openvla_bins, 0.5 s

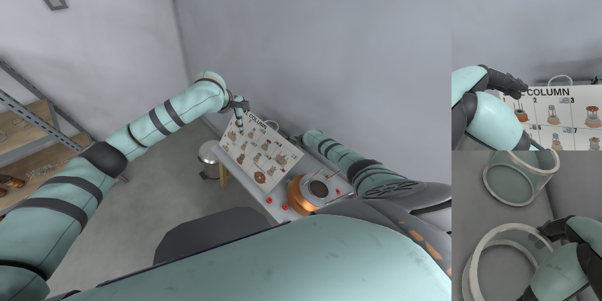R 356 -12 871, -18 67 72, 0 -74 68, 81, tips 12 -15 101, 18 92 102, 4 92 104. L 63 -109 521, 39 58 72, -25 81 -53, 81, tips 13 10 103, 20 -89 104, 6 -89 105. Base. Head -16 56. Camera 768, 1 -54 -84

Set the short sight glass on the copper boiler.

145 120 50 128 117 112 252 128 128 128 128 128 128 128 128 128 128 128 128 128 128 128 255 128 128 128 128 128 128 128 128 128 128 128 128 128 128
